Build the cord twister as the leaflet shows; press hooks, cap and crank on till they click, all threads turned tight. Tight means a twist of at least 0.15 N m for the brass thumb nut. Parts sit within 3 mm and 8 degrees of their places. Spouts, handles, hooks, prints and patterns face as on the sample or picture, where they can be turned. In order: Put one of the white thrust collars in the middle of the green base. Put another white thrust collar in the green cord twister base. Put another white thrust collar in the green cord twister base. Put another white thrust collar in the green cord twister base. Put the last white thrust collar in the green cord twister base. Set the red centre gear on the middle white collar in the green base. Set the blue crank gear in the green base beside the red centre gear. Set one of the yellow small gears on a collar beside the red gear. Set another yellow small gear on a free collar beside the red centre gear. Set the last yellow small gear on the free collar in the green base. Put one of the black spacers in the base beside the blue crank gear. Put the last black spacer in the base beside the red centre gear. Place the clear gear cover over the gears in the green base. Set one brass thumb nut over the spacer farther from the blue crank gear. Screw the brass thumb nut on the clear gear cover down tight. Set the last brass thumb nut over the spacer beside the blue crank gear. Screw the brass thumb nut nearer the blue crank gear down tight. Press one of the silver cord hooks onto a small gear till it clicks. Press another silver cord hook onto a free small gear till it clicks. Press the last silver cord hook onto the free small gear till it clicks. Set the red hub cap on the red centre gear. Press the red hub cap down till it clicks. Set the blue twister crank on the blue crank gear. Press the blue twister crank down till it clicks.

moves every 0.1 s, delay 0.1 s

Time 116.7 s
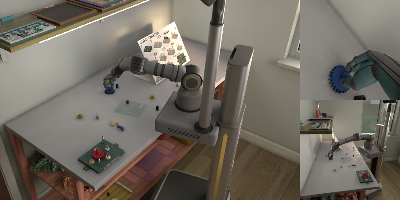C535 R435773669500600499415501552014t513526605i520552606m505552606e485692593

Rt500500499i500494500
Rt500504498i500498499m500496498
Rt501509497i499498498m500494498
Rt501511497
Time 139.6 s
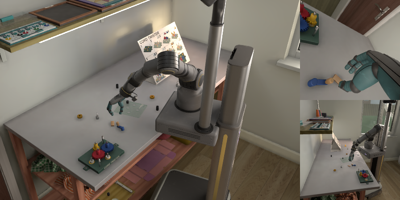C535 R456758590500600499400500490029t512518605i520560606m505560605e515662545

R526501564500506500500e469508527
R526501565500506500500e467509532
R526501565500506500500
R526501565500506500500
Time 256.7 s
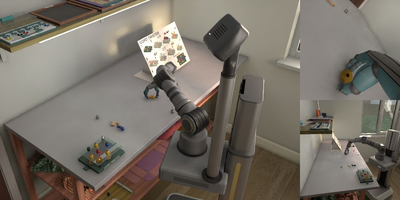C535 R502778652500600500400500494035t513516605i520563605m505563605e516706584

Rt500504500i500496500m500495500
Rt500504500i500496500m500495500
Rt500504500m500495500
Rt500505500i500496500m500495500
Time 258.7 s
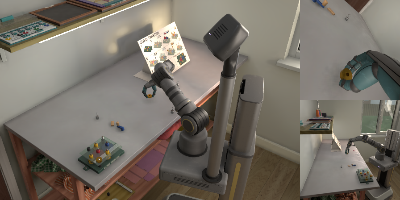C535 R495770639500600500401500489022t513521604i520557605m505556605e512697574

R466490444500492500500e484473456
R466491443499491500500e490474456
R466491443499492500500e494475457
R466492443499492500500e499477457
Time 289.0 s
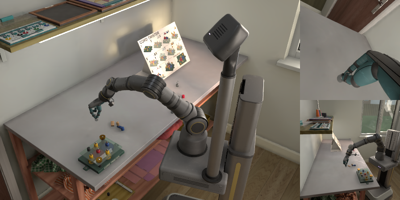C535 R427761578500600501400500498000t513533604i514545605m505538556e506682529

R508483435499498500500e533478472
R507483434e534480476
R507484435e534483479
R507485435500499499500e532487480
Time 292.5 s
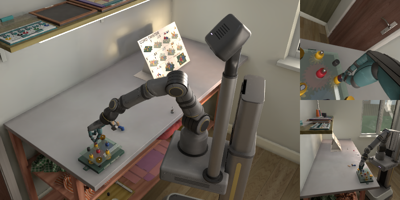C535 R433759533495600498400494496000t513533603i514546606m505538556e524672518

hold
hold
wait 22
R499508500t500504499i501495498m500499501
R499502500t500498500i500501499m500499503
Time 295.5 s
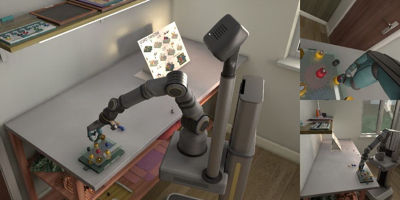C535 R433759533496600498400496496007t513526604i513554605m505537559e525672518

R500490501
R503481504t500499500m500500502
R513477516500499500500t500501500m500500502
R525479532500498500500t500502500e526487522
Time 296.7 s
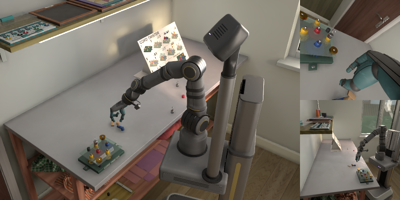C535 R463754570497600499401497490011t513523605i513556605m505536562e545666539

R547507550500497499500
R549508547501497499500
R552507544501498499500
R554507540501498498500
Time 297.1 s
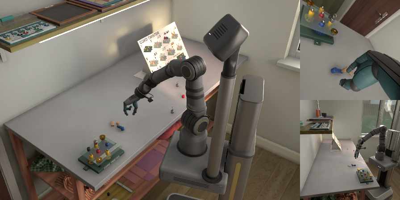C535 R477756583498600499401498487011t513523605i513556605m505536562e542666538

R557507537500497498500
R558508535
R559508533500497499500
R559508533
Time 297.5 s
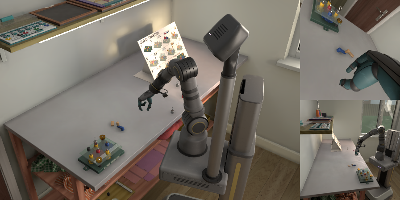C535 R497759596499600499401499484011t513523605i513556605m505536562e533668540

R560507533501497499500
R560508533e476517536
R560508533500497498500e480520542
R557509531500498498500e486521545
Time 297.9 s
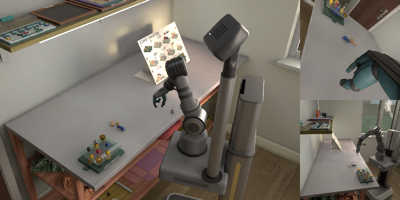C535 R517761607500600500402500481011t513523605i513556605m505536562e525673551

R547510526e494519540
R534511519500499499500
R519508510
hold
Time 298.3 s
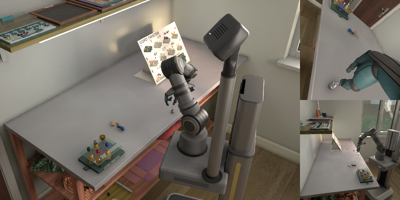C535 R530764614501600500402501479011t513523605i513556605m505536562e523678563

R502501501
hold
hold
R500505501500502500500
R501511501500503501500
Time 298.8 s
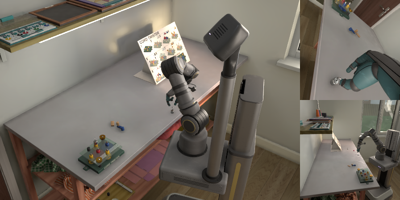C535 R531765615501600500402501480011t513523605i513556605m505536562e523679563

R501518501
R501521501500502501500
R500519500
R500515500
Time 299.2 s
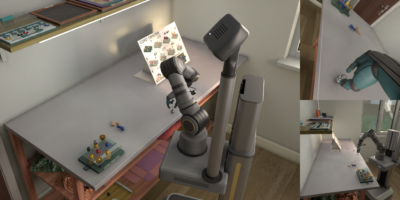C535 R531771615500600500402500482011t513523605i513556605m505536562e523681567

hold
hold
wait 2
Rt500505500i500496500
hold
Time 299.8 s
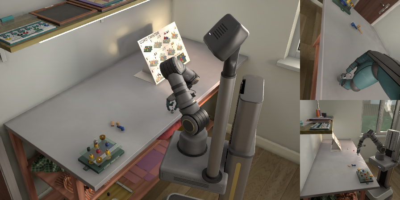C535 R531773615500600500402500482008t513525605i513554605m505536562e522682568

Rt500505500i500496500
Rt500505500i500496500
Rt500505500i500496500
Rt500505500i500496500
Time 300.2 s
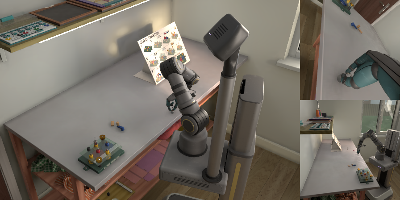C535 R531773615500600500402500482001t513530605i513550605m505536563e523682568

Rt500505500i501495500
Rt500505500i501495500
Rt500505500i501495500
Rt500503499i500497499
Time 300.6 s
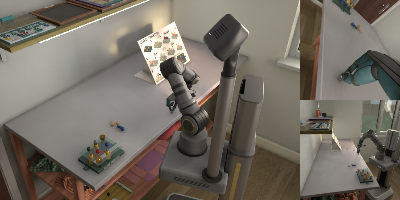C535 R531773615500600500402500482000t513533605i514547606m505536563e523682568

Rt500506497i500495497m500500498
Rm500500497
Rt500509498i501492498
Rt501508498m500500497
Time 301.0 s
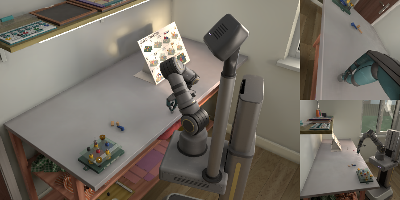C535 R531773615500600500402500482000t512534605i513547606m505537560e522682568

hold
hold
R499496500m500500498
R498489499500499500500
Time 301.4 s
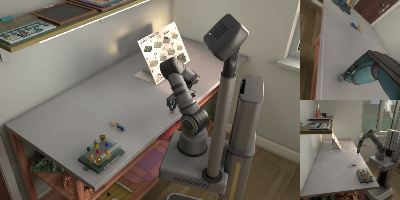C535 R531773615500600500402500482000t513534605i513547606m505537557e523682568

R490483491500495500500e499490483
R478479479500488500500e498484472
R466481467500482499500e499480463
R458485459500478499500e503479460
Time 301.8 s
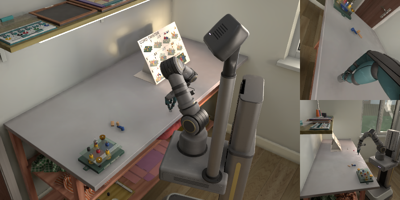C535 R525767609500600500404500472000t513535605i513547606m505537557e522677560

R455489456500476500500e507481461
R455491455500475500500e510484464
R455492455499475500500
R455492454499475500500
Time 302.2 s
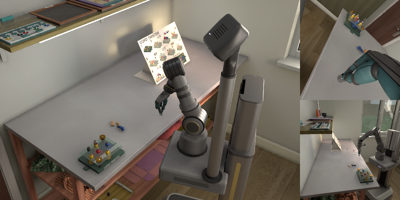C535 R511764594501600501416501446000t513535605i513547606m505537557e526671547

R454492455499475500500
R454492454499475500500
R454492455500475500500
R455492455500476500500
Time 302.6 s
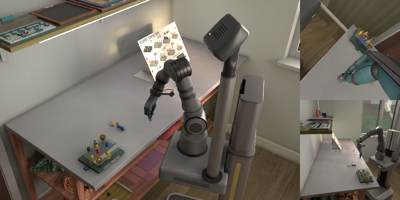C535 R495761579501600501435501424000t513535605i513547606m505537557e530668541

R455492455499476501500e494501487
R455492455499476500500e487503487
R454492455499475500500e481505486
R454492455499475500500e479507486
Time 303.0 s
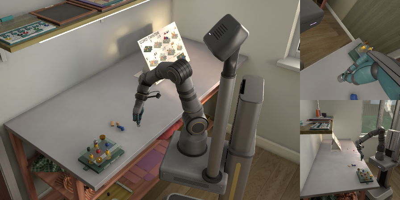C535 R478758561501600501462501407000t513535605i513547606m505537557e527669536

R455492455499475501500e477509485
R455492455499476501500
R455492455500476501500
R455492456500476500500
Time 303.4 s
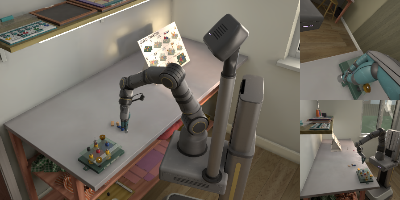C535 R463756546501600501490501401000t513535605i513547606m505537557e519672531

R455492456500475500500
R455492455499475500500
R455493455499476500500e467527486
R455492455499476500500e465532487
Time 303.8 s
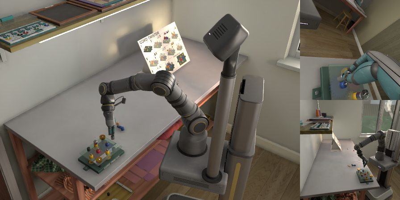C535 R450753532501600501515501401000t513535605i513547606m505537557e509680527

R455493455499476501500
R455495456499476501500
R460499462499479501500
R470506471499483501500
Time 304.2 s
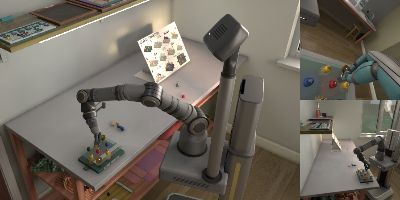C535 R434752516501600501544500410000t513535605i513547606m505537557e497693524

R482508482500490501500
R491506491500495501500
hold
hold
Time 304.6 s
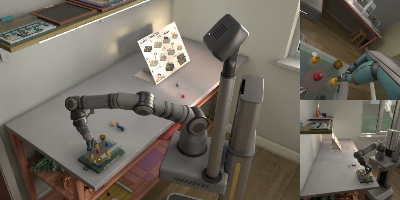C535 R431754512501600501550500414000t513535605i513547606m505537557e492701524

R500499501499500500500
hold
Rt502507498m500501499
hold
R500501502500498499500
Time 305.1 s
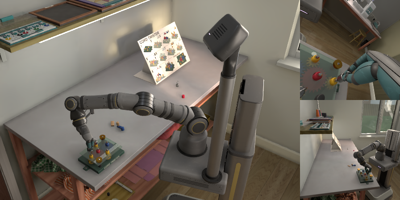C535 R431754512501600500550500414000t513534605i513546606m505537556e492701525

R499503503500495497500
R499506504500494497500
R499508503500495497500
R500511502
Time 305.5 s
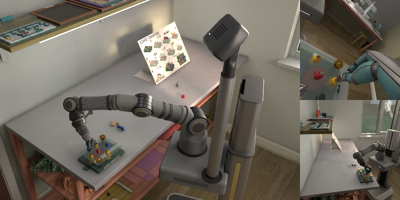C535 R430755513503600500554498416000t513534605i513546606m505538556e489706526

R501512501
R501509501
hold
R500502501
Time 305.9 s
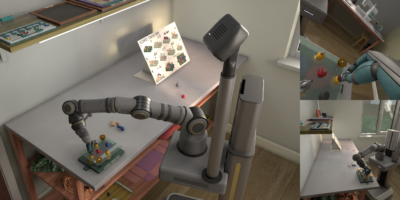C535 R431758513504600500556498417000t513534605i513546606m505538556e489707526

hold
hold
hold
R500506500500498500500
R500510500500495500500
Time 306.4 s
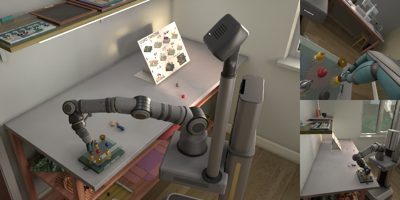C535 R430758513504600500556498417000t513534605i513546606m505538556e489708526

R500514501
R500517501t500508497
R499517501
hold
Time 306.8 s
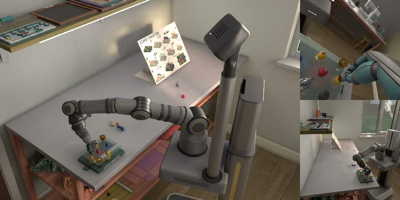C535 R431759513503600500559498420000t513534605i513546606m505538556e488709527

hold
hold
R499508501t500506498i501494498m500499500
R499501501t500500499i500500499m500499503
R499499501t499492500i499507500m500500505
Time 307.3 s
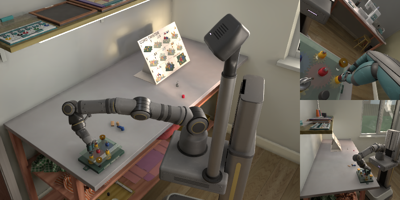C535 R431759513504600500559498420000t513534605i513546606m505537556e488709527

Rt499489500i499509499m500500503
Rt499489500i499510499m500500502
R501497500i499509500m500500502
R501489501t501498500i500504500
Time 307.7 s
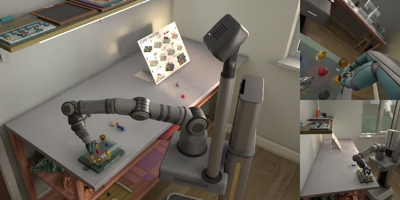C535 R430759513504600500559498419011t512523604i513556605m505537560e488709527

R502480504500501500500t501500500i500500501
R510475517501508500500m500500501
R520477530501515500500e522454496
R529484542501521500500e530446496
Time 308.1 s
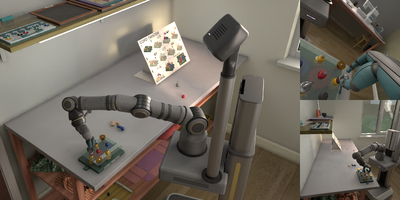C535 R433752517504600501553498415011t513523604i513556606m506537562e491701527

R532493547500523501500e530453500
R532499549501524501500
R533502549501525500500
R533503549501525499500
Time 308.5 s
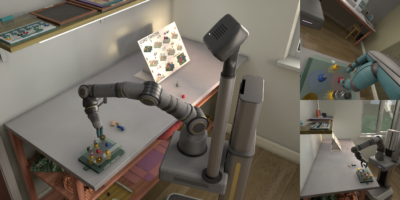C535 R444751535503600500525499403011t513523604i513556606m506537562e501687528

R533504549501525499500
R532504549501524500500
R532504548501524500500e519484510
R532503548501524500500e516487510
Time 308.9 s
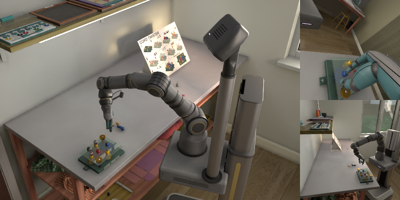C535 R454752549503600500500500400011t513523604i513556606m506537562e509680532

R532503548501524500500e515489510
R532503548501524500500e514490512
R532503549501525500500e512492513
R532504548501525500500e510494513
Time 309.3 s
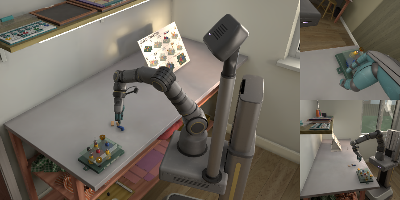C535 R466753568503600500468501405011t513523604i513556606m506537562e513676536

R532504548501525500500e508496513
R532504548501524500500
R532503549501524500500
R531503549501524500500
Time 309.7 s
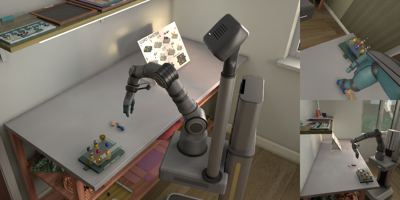C535 R475754582503600500445501416011t513523604i513556606m506537562e516675541

R531503548501524500500
R532504548501525500500e499505518
R532504548501525500500e497507519
R532504548501525500500e497508520
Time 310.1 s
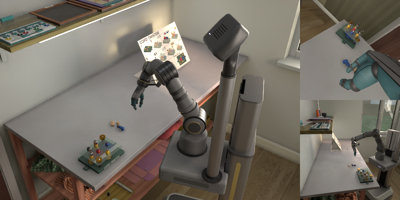C535 R485756598502600500424502435011t513523604i513556606m506537562e515677548

R531504548501524500500e498509523
R532503548501524500500e499510524
R531503548501524500500e500511525
R532503548501525500500e501512526
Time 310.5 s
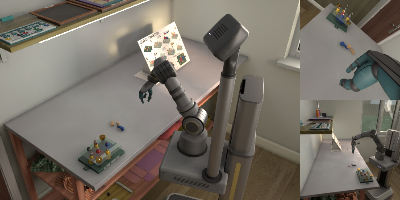C535 R496757614502600500409502459011t513523604i513556606m506537562e515680556

R531504548501525500500e502513527
R532504549501525500500e504514528
R531504549501524500500e505515528
R532504548502524500500e507515528
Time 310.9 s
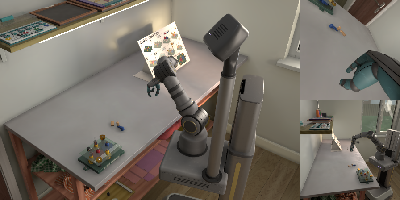C535 R508758633502600500400502490011t513523604i513556606m506537562e516685565

R531503548502524500500e508516527
R532503548501525500500
R531503548501525500500
R532504548501525500500
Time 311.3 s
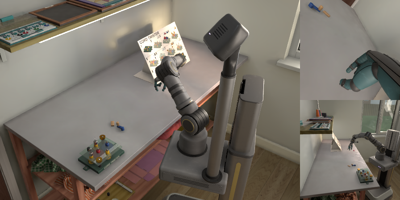C535 R517759647502600500401502516011t513523604i513556606m506537562e519690575

R532504548501525500500
R532504548501525501500
R531504548501525501500e516523524
R531503548502524500500
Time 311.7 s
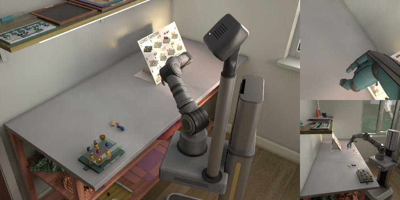C535 R528761663501600499410501543011t513523604i513556606m506537562e525697584

R531503547501524500500
R531504547501524500500
R530505546501524500500
R524507538501520500500
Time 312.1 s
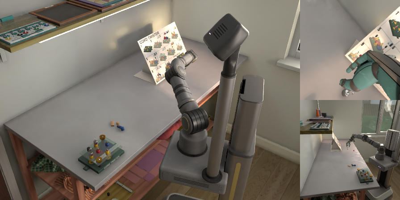C535 R539762681501600499427501569011t513523604i513556606m506537562e533706591

R517508528501515500500
R509507516
R504504508501504500500
hold
